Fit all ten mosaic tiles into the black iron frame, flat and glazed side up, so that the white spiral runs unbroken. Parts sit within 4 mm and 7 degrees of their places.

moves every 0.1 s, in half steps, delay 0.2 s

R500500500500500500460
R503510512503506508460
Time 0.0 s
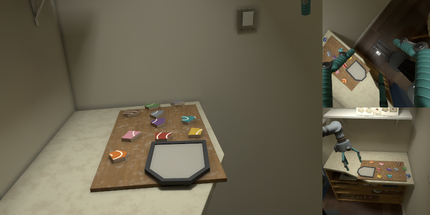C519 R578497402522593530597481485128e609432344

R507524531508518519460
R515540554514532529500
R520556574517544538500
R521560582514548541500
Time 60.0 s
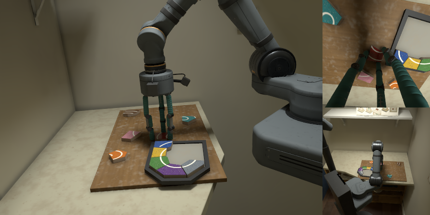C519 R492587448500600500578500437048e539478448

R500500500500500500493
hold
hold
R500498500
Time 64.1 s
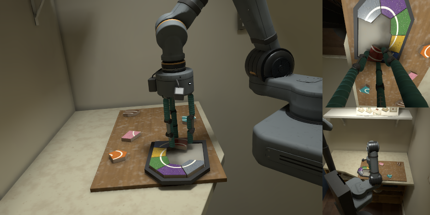C519 R505584428501600500431500427047e549472439

R500508500500500500510
R500502500500500502506
R500500500500500500500
hold
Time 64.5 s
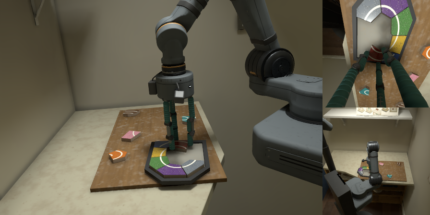C519 R505586428500600500432500427049e548473439

hold
hold
hold
hold
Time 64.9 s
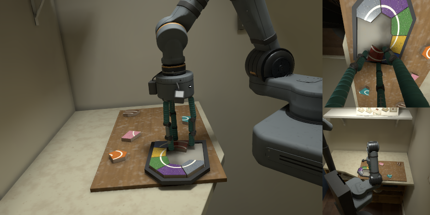C519 R505585428500600500431500427053e548473439

R498486500
R500470504500502500509
R506456525502508504500
R510448551503518508500
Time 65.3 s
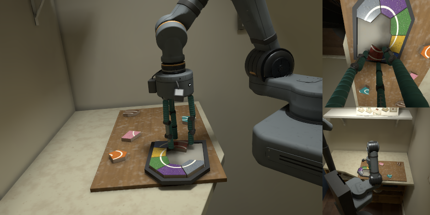C519 R505582428500600500431500428053e550472440

R515452582505528512500
R519462604507536517500
R520476614509540517500
R522488616507540515500
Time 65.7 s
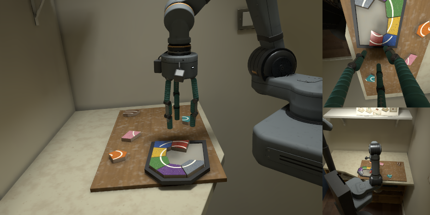C519 R508572444491600504419495442062e565469447

R522500616505540510500
R522512614502540504500
R520522596496536496500
R516528574489530489500
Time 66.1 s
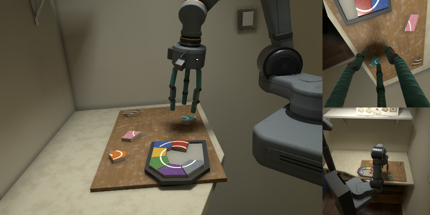C519 R513572470485598510406489469062e573468453

R510530545485522483500
R508526525484514481500
R503516508491506487500
hold
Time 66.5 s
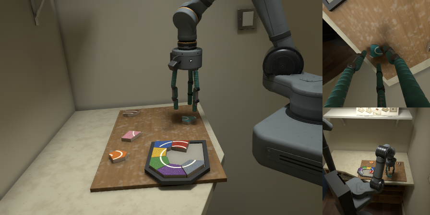C519 R516578481498600501401498487062e563472461

hold
hold
R500516502
R500532502500500500495
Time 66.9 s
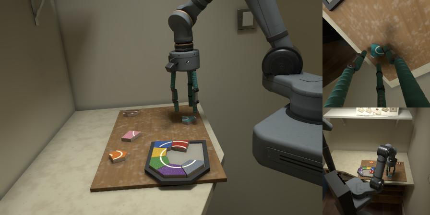C519 R516578481500600500401500487062e561472461

R500536500
R500532500500500500492
R502524500
R500516500500500500485
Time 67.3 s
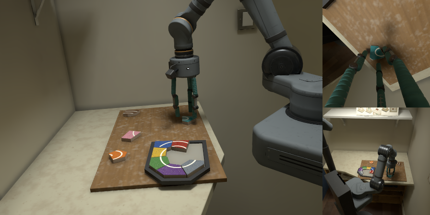C519 R516585481500600500401500487054e558474463

R500506500
R500498500
hold
hold
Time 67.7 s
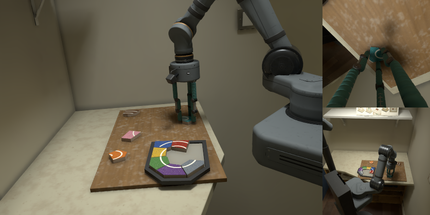C519 R516587481500600500401500487044e557475464

R500500500500500500493
R500500500500500500504
hold
R500498500
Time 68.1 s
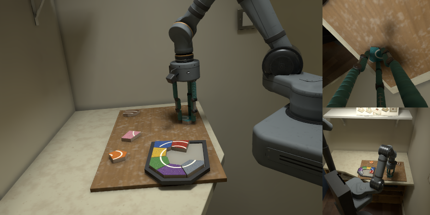C519 R516587481500600500401500487043e557475464

R500490500
R500480500
R500470500
R500464500
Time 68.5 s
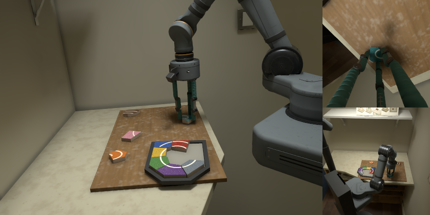C519 R516585481500600500401500487043e558474463

R500476500
hold
hold
hold
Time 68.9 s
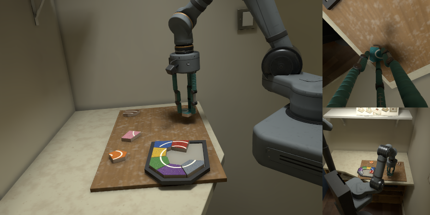C519 R516580481500600500401500487043e560473462

R495484486507482507500
R489470465515460515500
R483464436517436515500
R479466414515420509500
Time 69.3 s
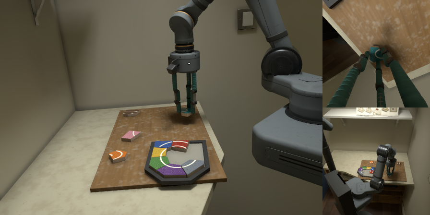C519 R515577478494600505404496473043e565471458

R473474397510414501500
R472484383506412495500
R472494377503412490500
R473500375501412488500
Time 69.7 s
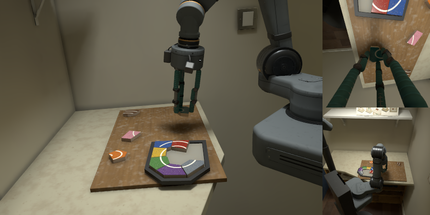C519 R509571456486599509439498421043e570468449

R470510377501412488500
R470520381501414488500
R477528398499422488500
R485534420497432488500
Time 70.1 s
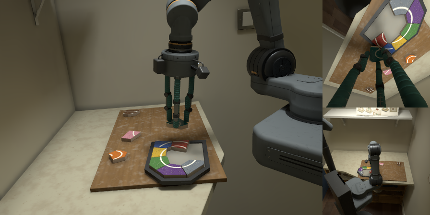C519 R504573430492600504500504400043e558469441

R492534451495452490500
R496528474497472492500
R499514490498488496500
R498504498498496498500
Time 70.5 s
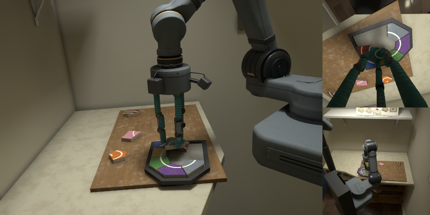C519 R501580417499600500538501407043e547472435

hold
hold
hold
R502504500
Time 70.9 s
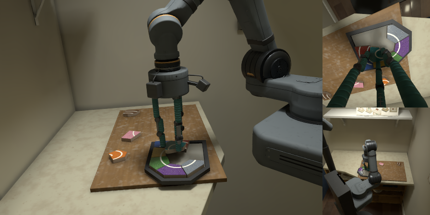C519 R501581417500600499540499408043e546473435

R502508500502500502500
R502508500
R500506500
R500508500
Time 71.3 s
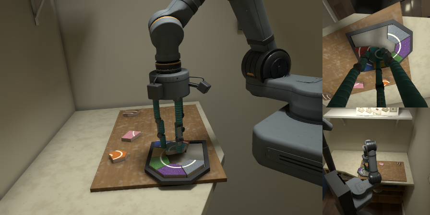C519 R501582417499600500540501408043e546473434

R500508500
R500508500
R500506500
R500504500
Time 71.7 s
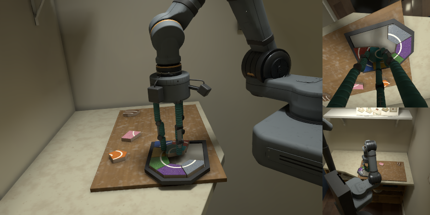C519 R501584417499600500540501408043e545473434

R500502500500500500510
R500500500500500500505
hold
hold
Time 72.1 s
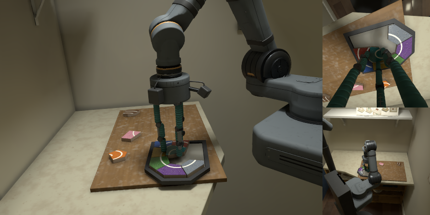C519 R501584417499600500539500408047e545473434

hold
hold
R500486500
R497470506500500502520
R485460531503498510500
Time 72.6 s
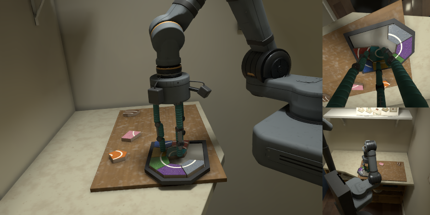C519 R501583417499600500540501408048e545473434

R471458560506498521500
R458462589510498527500
R451468608513500531500
R446474616515498531500
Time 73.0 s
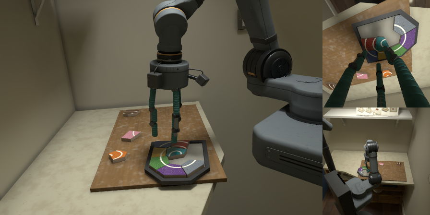C519 R495574429486599504540510409068e554470440

R446480618518498530500
R445486620516500521500
R446492618515500513500
R445496620513500507500
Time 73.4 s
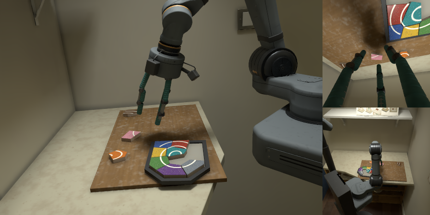C519 R484570454466593515537527411068e559470447

R447500620512500503500
R449504620508500501500e456530546
R448508618506498497500
R450514618501498490500
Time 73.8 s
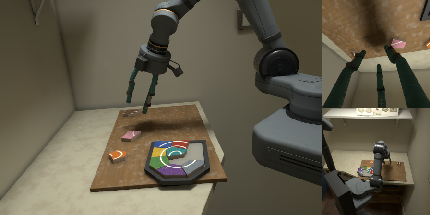C519 R472569480464591521537535414068e551475455

R450522612495500484500
R458528595488500477500
R468528573484498475500
R478528548482498474500
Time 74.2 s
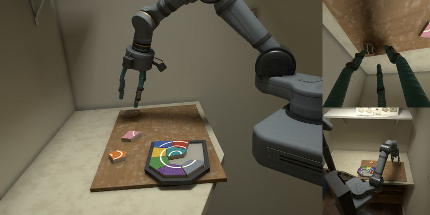C519 R463573504476596517542526413068e533487468

R487526529482500474500
R493518511489500483500
R496508500496500496500
hold
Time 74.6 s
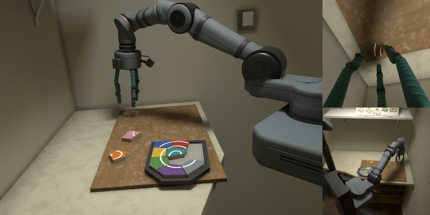C519 R460579511493600504546506411068e515506477

hold
hold
hold
hold
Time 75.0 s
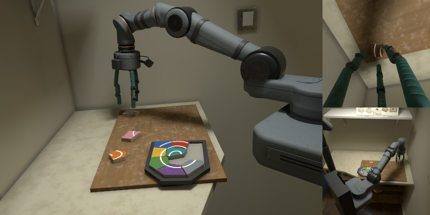C519 R460579511493600504546507411068e515506477

R500500500
hold
hold
hold
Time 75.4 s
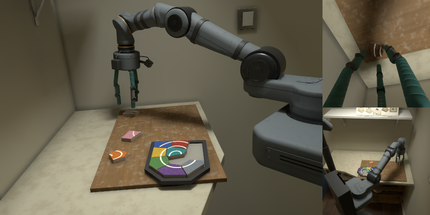C519 R460579511492600504546507411068e515506477

R498516500
R498532500500500498495
R498538500
R498534500500500500493
R500524500
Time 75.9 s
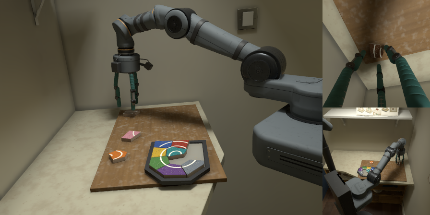C519 R459583511493600504546507411064e514508477

R500514500500500502484
hold
R500498502
hold
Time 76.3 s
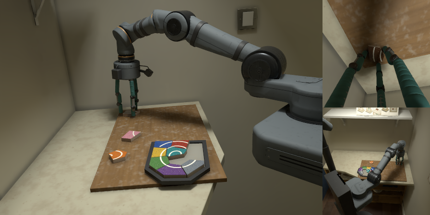C519 R459588511493600504545507411052e515508478

hold
R500498500500500500493
R500498500500500500504
hold
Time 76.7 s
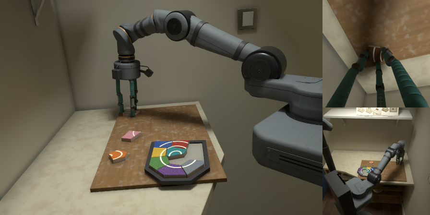C519 R459588511493600504545507411048e515508478

hold
R500490500
R500480500
R500470500
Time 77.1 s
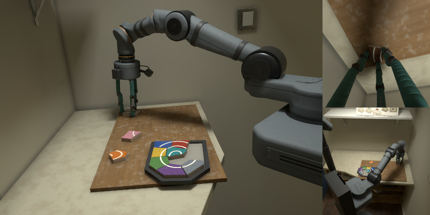C519 R459587511493600504545507411048e515508477

R500466500
R500476498
hold
R500500500
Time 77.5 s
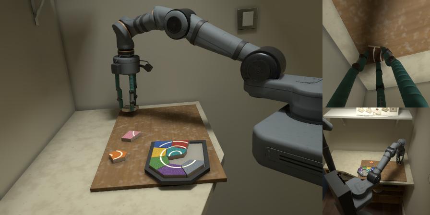C519 R459581511492600504545507411048e515507477

hold
R502498498502500500500
R507490487507508509500
R512480473511516517500e569422474
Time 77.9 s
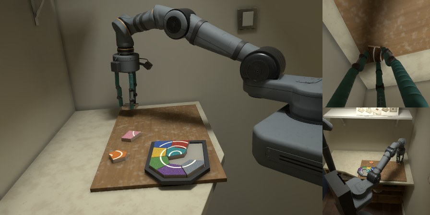C519 R459580511493600504545507411048e515506477

R526472454512524525500e591412464
R533472441510528529500
R541476423507532531500
R546480408502536528500
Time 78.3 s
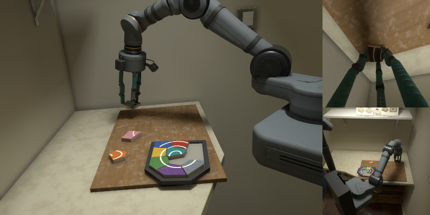C519 R464575502477596516527522406048e533488469

R553484398494536524500
R555490396487536515500
R557494397481536506500
R555498394478536502500
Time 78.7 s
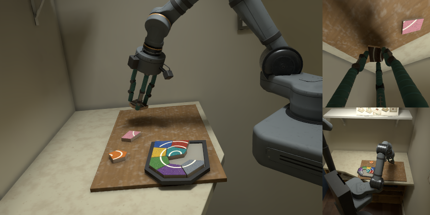C519 R475571481464591522497523403048e552475456

R557500395476538500500
R557502395474538496500
R559504395475538490500
R559508395473538482500
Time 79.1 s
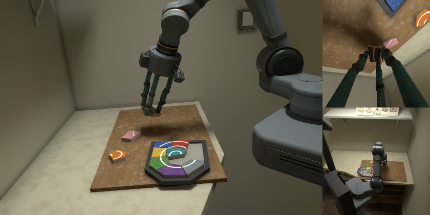C519 R487571459468593516470506405048e561471449

R559510393474538476500
R559512393476540472500
R557516393480540472500
R557520395486540475500
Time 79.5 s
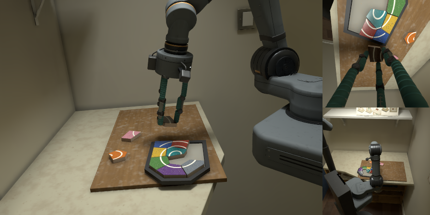C519 R500572436485599506444496417048e561469444

R554524404492538481500
R545526420495534488500
R533526443501528490500
R521524464507518491500
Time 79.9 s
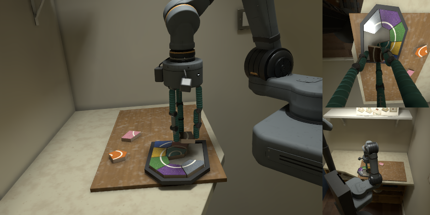C519 R511577416499600502423500436048e556470437

R510518481506510495500
hold
hold
hold
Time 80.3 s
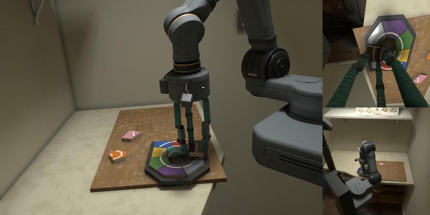C519 R514581411503600505418506443048e552471432

hold
hold
hold
R502500500
hold
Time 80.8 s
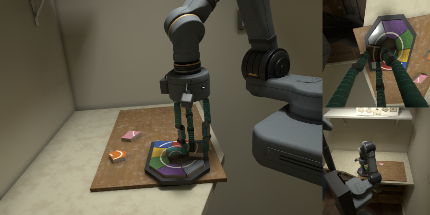C519 R514581411503600505418506443048e552471432

hold
R500498500
hold
R500500500
R500504500500500498500
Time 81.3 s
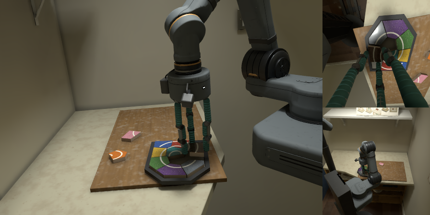C519 R515581411503600505418506443048e552471432

R500508498
R500508498
R500508500
R502508500
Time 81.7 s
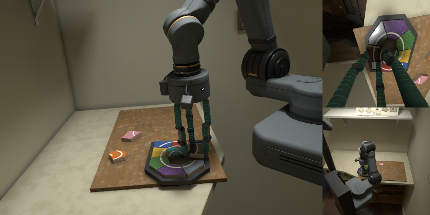C519 R515582411504600505418506443048e551471431

R500510500
R500510500
R500508500
R500508500
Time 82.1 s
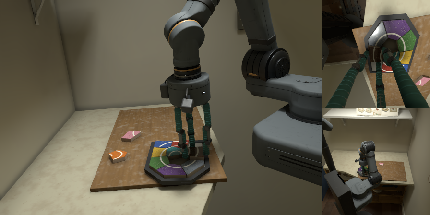C519 R515584411504600505418506443048e550472431

R500508500500500500510
R500506500500500500506
hold
hold
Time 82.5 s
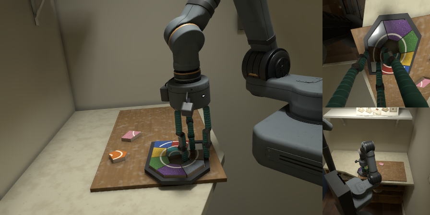C519 R515586411504600505418506443054e549472430

hold
hold
R500482500
R498462504500502502510
R481450516497506508500
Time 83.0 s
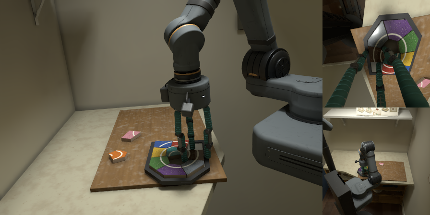C519 R515585411504600505418506443054e549472431

R461448533493510511500
R439454555494516520500
R422462570500522526500
R415472577505524533500
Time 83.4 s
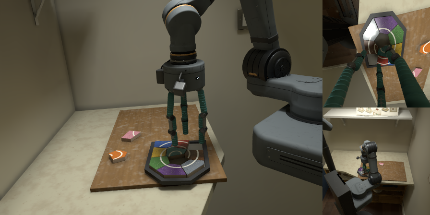C519 R507574418495600501414496450064e556470438

R411480581509524537500
R413490581507524533500
R413498581504524526500
R413508579497524508500
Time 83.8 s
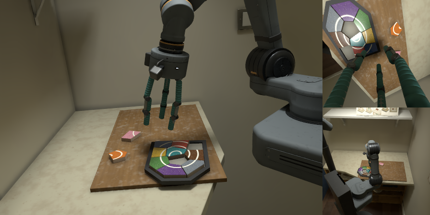C519 R488569435473596508409477466064e558470442

R417518577493524489500e410536520
R430530566488522477500
R449536552487518469500
R469532529487512469500
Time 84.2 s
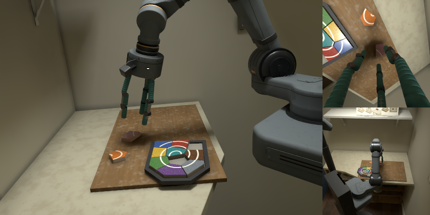C519 R471572452480598507403481483064e540477447

R485526513488508471500
R496514504495504484500
R500506500
hold
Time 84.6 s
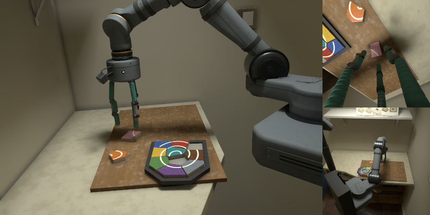C519 R467578456501600500400501491064e522486450

hold
R500516500
R500532500498500500495
R500538500
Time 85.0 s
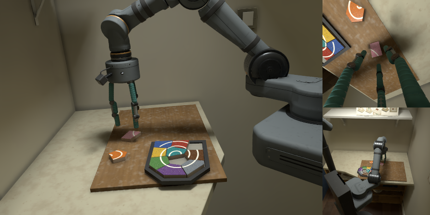C519 R467579456500600500400500491064e522486450

R500536500500500500491
R502526500
R502514500500500500485
hold
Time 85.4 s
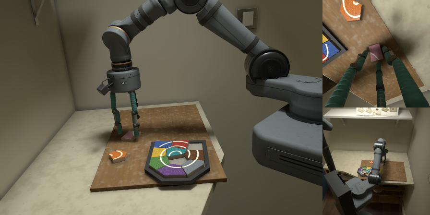C519 R467587456501600500400500491055e520489450

R500498500
hold
hold
R500500500500500500493
